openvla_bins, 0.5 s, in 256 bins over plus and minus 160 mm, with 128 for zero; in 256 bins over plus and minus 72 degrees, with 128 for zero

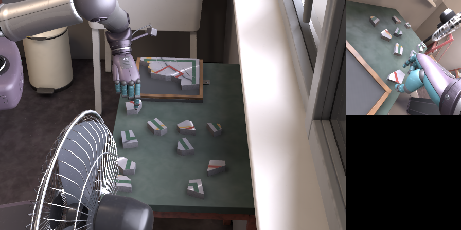R -121 -50 1735, -1 81 59, 29 56 -78, 39, tips 15 10 125, 15 83 126, 7 43 74, -10 40 66, -22 39 59. Base. Camera 1052, 1 -80 -60

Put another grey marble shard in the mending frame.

128 138 136 128 128 128 96 128 125 128 128 130 128 128 128 129 128 128 129 128 128 129 128 128 128
